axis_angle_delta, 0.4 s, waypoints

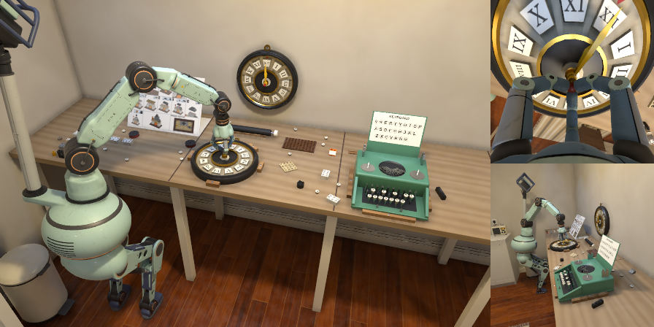R 359 -433 854, 0 0 -100, 0 -100 0, 9, tips 0 -13 132, 11 5 132, -11 6 132. Base. Camera -989 -930 1858, 77 23 -60, 27 -96 -2

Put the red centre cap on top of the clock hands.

position: 0.0 0.0 -0.7; rotation: 0.67 -0.50 -0.55 0.7; gripper: 0.0; thumb: 0.0 0.2 -0.1; index: -0.3 -0.2 -0.2; middle: 0.3 -0.2 -0.2
base: 0.0 0.0 0.0
